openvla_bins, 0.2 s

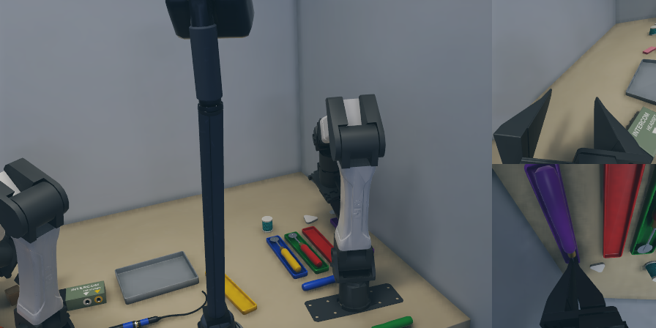R 235 130 1424, 11 71 70, -93 32 -19, 2. L -459 145 1263, 34 -9 94, 76 61 -22, 75. Camera 770, -7 -91 -41

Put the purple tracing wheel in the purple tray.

140 130 135 129 131 128 0 128 128 128 128 128 128 255
